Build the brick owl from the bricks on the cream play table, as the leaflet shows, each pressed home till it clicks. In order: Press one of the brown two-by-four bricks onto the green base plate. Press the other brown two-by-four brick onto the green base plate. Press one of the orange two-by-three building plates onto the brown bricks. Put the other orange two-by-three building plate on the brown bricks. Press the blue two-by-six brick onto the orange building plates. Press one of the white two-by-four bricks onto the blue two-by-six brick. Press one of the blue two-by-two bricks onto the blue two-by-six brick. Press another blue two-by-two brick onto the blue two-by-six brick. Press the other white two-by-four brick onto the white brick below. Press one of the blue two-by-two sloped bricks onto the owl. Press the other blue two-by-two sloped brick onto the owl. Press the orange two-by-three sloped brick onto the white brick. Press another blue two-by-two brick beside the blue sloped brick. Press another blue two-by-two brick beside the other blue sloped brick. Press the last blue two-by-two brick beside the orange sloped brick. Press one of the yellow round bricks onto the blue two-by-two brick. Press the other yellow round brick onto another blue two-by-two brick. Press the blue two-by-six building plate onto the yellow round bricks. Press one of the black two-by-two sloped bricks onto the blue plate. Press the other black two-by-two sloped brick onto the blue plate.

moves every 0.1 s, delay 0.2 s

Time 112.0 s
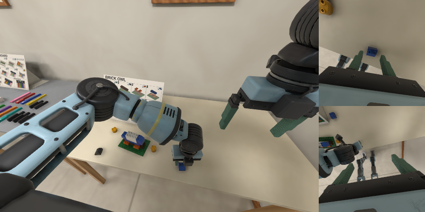C541 R557556290500600500598500481110e620537261 L529637298500600500600500500050e459548309

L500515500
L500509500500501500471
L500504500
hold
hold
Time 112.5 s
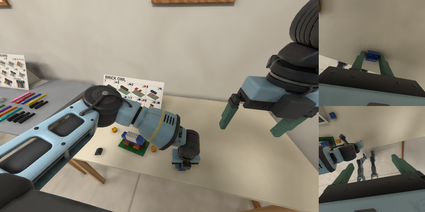C541 R557556290500600500598500481110e620537261 L529644298500600500600500498031e460553308

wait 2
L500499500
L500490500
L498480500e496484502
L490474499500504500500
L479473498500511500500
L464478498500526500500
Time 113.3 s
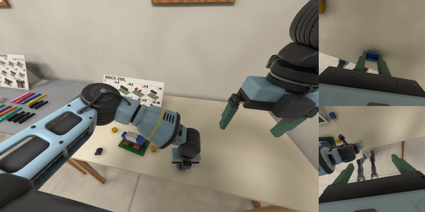C541 R556556290500600500598500481110e620537261 L527636298500600500600500496031e457547309

L451483499500539501500e456479505
L445486500500545501500e448480503
L444486503500547501500e445483499
L444486506500548501500e445483494
L444485510500548501500e445482489
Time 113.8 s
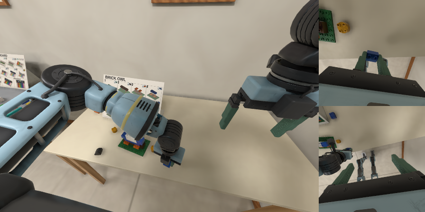C541 R556556289500600500598501481110e620537261 L505627297501600500580500440031e433537311

L447487513500546501500
L450488515500543501500
L454488516500537501500
L459488516501528500500
L469491512500516500500
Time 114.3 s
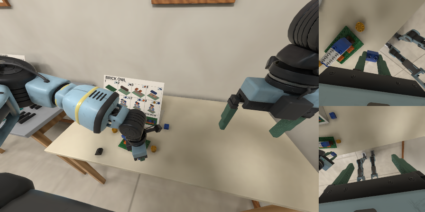C541 R557557290500600500598501481110e620537261 L477621304500600500509500400031e404532303

Re501500500 L480495509500507501500e483496490
L490498505
hold
hold
hold
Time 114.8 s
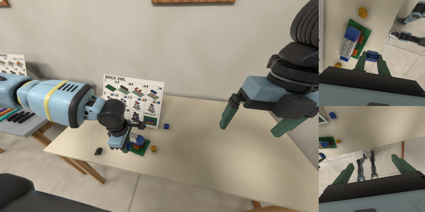C541 R556555289500600501598501481110e620536261 L465616309500600500488500401031e394529298

hold
B500502498
B501507494
B502513488
B503519483
B504524479
